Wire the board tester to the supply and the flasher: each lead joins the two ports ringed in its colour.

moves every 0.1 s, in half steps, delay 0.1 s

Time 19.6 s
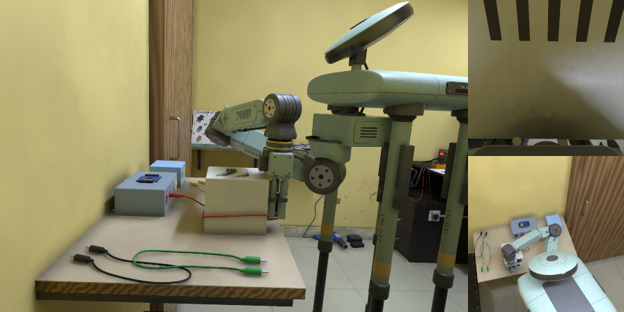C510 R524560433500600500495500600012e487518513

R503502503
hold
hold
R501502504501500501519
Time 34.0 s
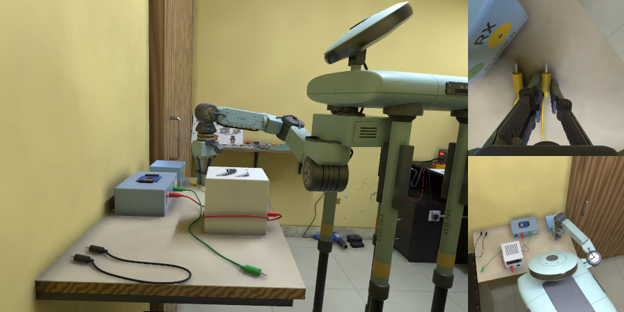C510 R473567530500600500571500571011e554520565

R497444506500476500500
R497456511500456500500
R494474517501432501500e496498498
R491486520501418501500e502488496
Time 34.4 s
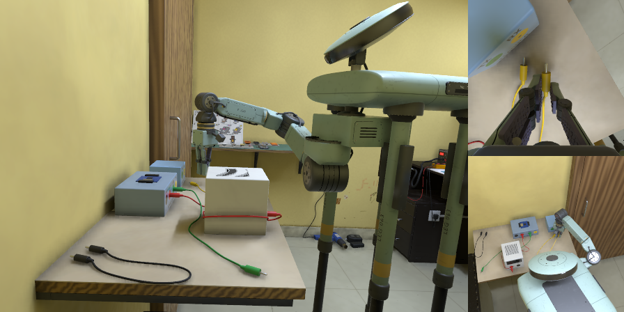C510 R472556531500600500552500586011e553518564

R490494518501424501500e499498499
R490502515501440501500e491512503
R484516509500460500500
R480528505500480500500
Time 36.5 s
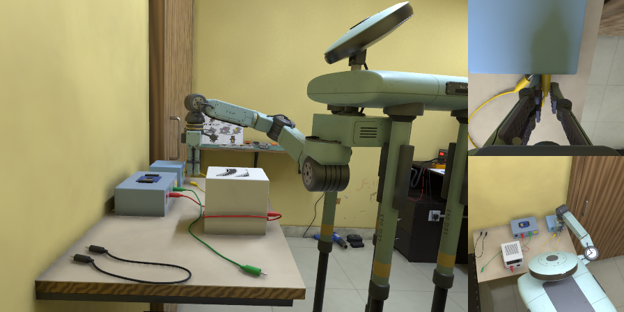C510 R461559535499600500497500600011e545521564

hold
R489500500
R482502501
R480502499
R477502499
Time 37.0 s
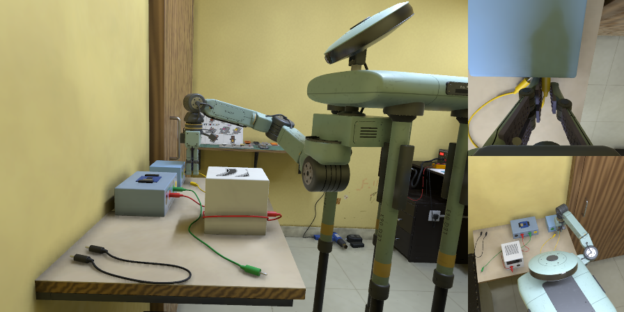C510 R460559535500600500497500600011e543521563

hold
R483502500
hold
hold
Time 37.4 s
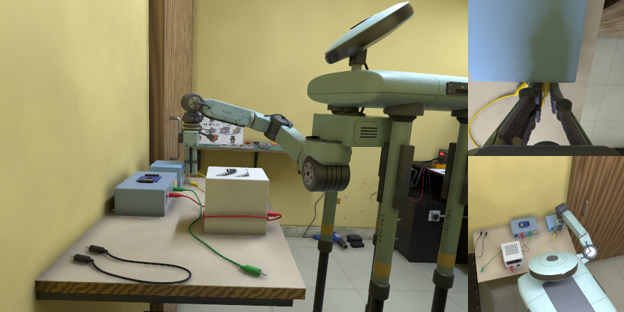C510 R459559535501600500497500600011e542520563

R494502500
R503502500
hold
R503502500
hold
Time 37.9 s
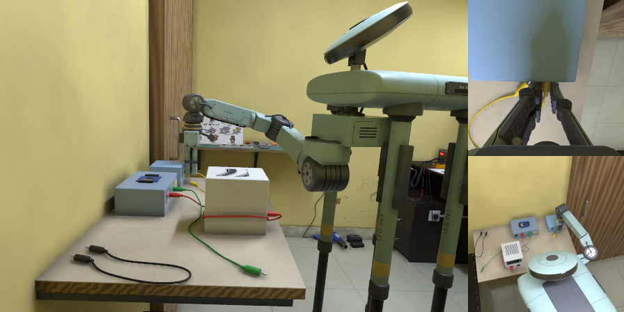C510 R459560535499600500497500600011e543521563

hold
R503502500500500500519
hold
hold
hold
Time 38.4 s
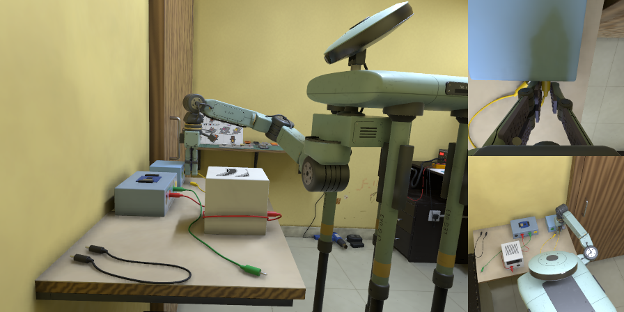C510 R460560535498600500497500600019e544521563

hold
hold
hold
hold
R500472500
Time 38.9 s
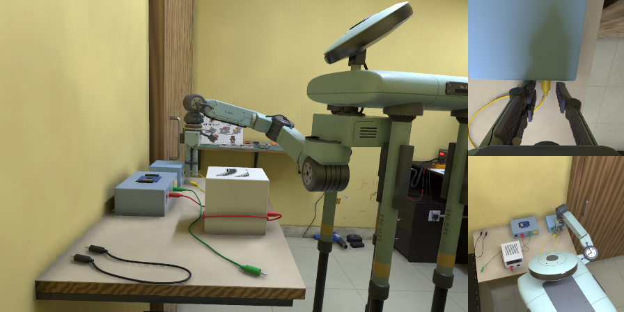C510 R460560535498600500497500600031e544521563

R501448499
R503440494500508500500
R503452489499520499500
R508480479500540497500
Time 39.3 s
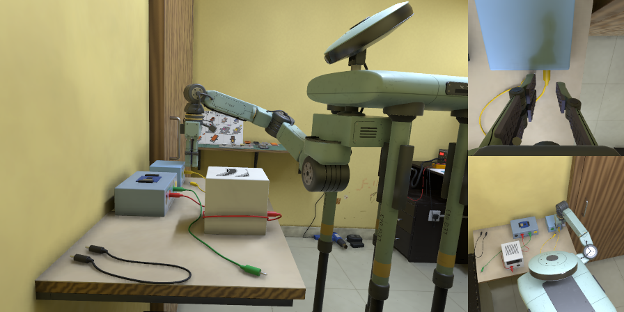C510 R460549534499600500504500600031e543515561

R514508468501560499500
R518524461500574500500e517476495
R518530458499578499500e516474493
R515528464499568499500e509490497
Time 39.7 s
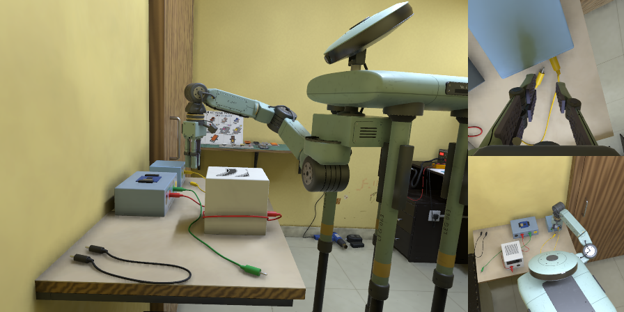C510 R464552526500600501553500585031e545510560

R511520476499548499500e498518507
R506510489497526500500e494522508
R502502496e498510504
Re500500500
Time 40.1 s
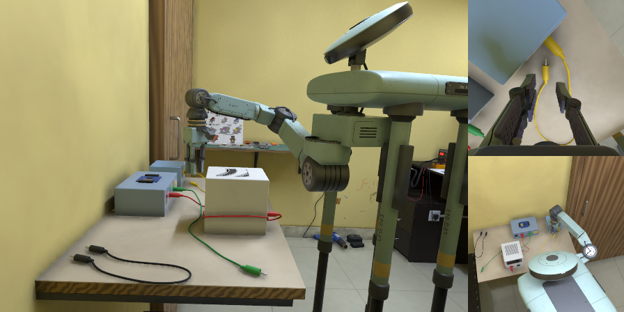C510 R465555523500600500571500571031e545512561

hold
hold
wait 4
R501528501497502506492
R501556501493504510500
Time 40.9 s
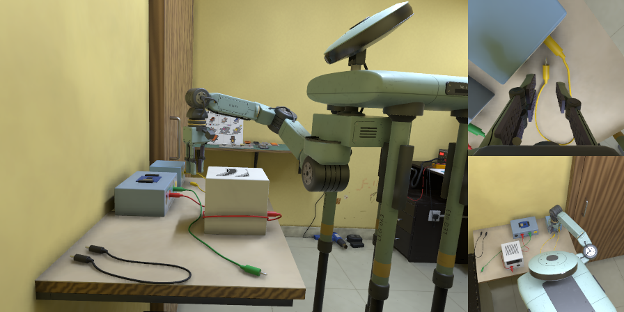C510 R465556522499600499571501571031e546514562

R501560501493504507500
R500550500
R500528500
hold
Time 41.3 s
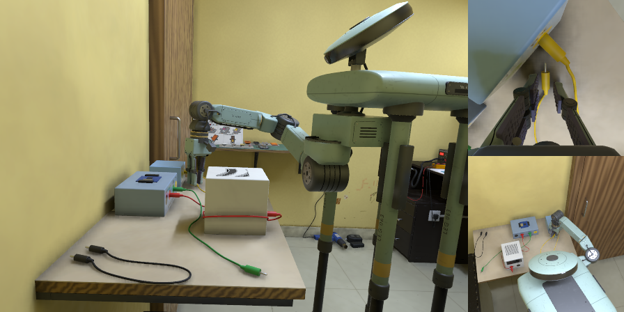C510 R465567523495600496572506569023e549520564

R500502500500500500478
hold
hold
hold
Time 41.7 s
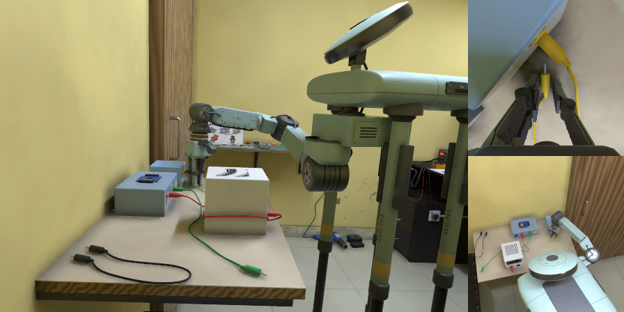C510 R465567523495600496572506569013e549520564

hold
hold
hold
hold
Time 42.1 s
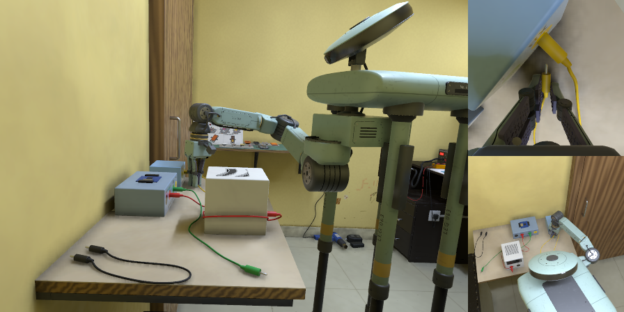C510 R465568523495600496572506569012e549520564

R500472497500498500500
R502446490500492500500
R505444462501472499500
R510460430503450497500
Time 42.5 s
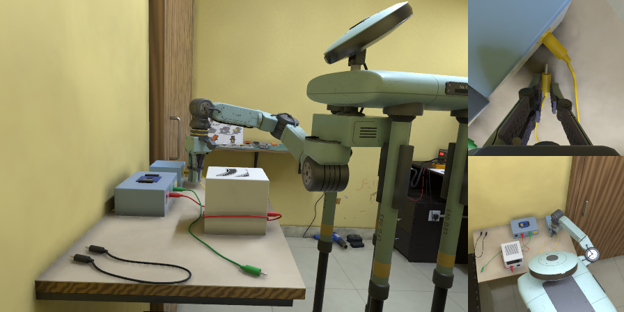C510 R466560521496600495568506573012e547517563

R514476404506432497500
R514486393507424499500
R514494396507426499500
R508500413504438499500
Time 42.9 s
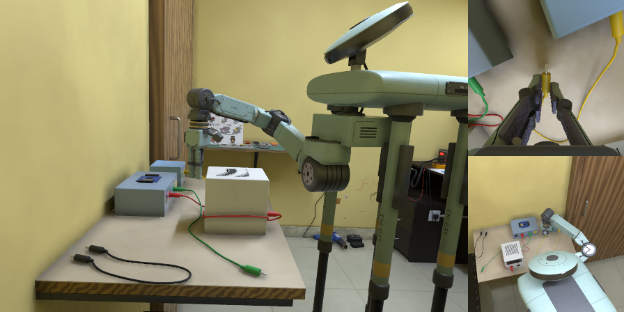C510 R469555500498600499524501597012e534515558

R497516445501460499500e458504482
R487530474500480500500
R487522493
hold
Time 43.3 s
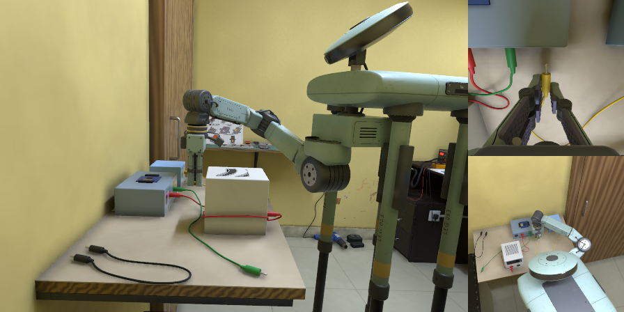C510 R468559490499600500497500600012e527517555

R499500499
hold
hold
R493500501500498500500
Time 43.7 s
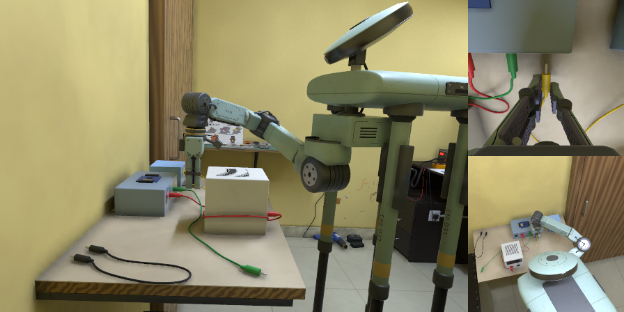C510 R467559489499600500498500600012e527517555

R486500500
R482500498
R482500498
R480500499
